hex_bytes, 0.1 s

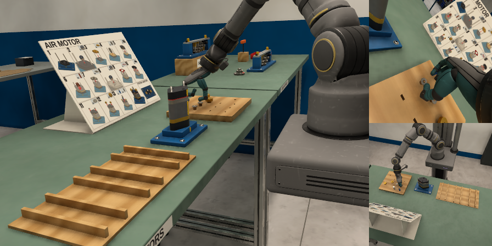R 16 268 1102, 0 100 0, -100 0 7, 16, tips 14 19 90, 14 59 91, 5 37 62. Base. Camera 306, -2 29 96, 100 5 0

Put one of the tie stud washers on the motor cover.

7FD800810800800800CC6800800800800800800800800800800800800
